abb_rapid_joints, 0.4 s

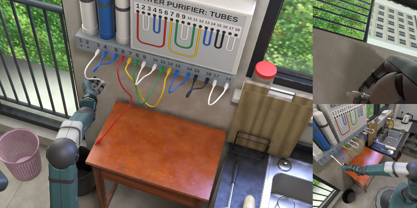R joints -20 17 111 -33 -62, 695 203 303, 90 -24 -36, 36 88 32, 1, tips 15 35 124, 17 58 125, 7 44 66. Torso joints 513. Base. Camera -333 -455 1649, 59 22 -78, 40 -91 4
MoveAbsJ [-19.7,17.4,111.4,-33.2,-61.5], vmax, fine, tool0;
g_MoveTo 1.0;
Set_thumb [15.1,34.9,124.0];
Set_index [16.5,58.1,125.2];
Set_middle [6.6,43.7,65.6];
Set_torso [513.4];
Set_base [0.0,0.0,0.0];

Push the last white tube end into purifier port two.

g_MoveTo 10.1;
Set_thumb [14.9,28.1,124.2];
Set_index [15.1,65.0,125.4];
Set_middle [6.6,43.7,67.4];
Set_base [0.2,0.0,0.0];
